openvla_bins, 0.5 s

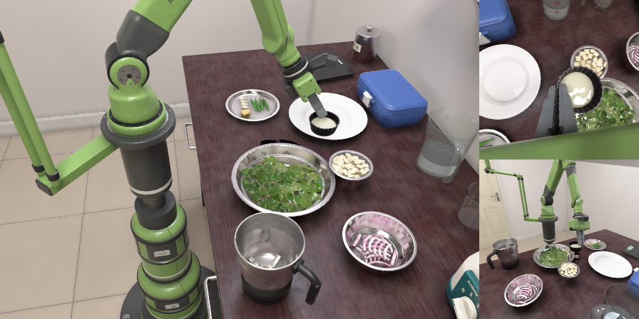R 209 -106 1050, 53 69 49, 10 52 -85, 4. Camera 771, 0 -73 -68

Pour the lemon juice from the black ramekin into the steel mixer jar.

101 157 42 128 155 153 0
